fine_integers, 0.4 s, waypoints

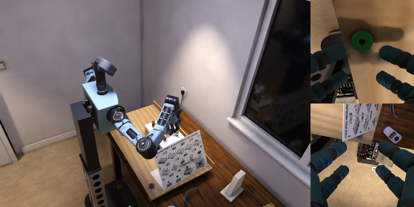R 336 -369 571, 0 0 -100, 20 -98 0, 38, tips 19 -27 131, 19 28 131, -19 27 131, -19 -27 131. L 186 380 99, 0 0 -100, 99 -15 0, 35, tips 19 25 110, 19 -25 110, -19 -25 110, -19 25 110. Base. Camera -323 -1265 1607, 42 68 -60, 86 -51 3
33583,-36935,57061,31210,3231,2,3845,1858,-2704,13136,1857,2761,13113,-1857,2713,13094,-1857,-2724,13103,18640,38046,9851,23793,20502,-23,3469,1872,2541,10967,1857,-2547,11006,-1857,-2541,10992,-1857,2548,11007,0,0,0

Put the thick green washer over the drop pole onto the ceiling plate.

33545,-36958,57066,31203,3228,15,3888,1854,-2700,13139,1857,2752,13119,-1857,2722,13087,-1857,-2715,13142,18613,37948,6990,23786,20484,4,3488,1871,2589,10974,1857,-2523,10992,-1857,-2546,10982,-1857,2557,10998,11,-21,2
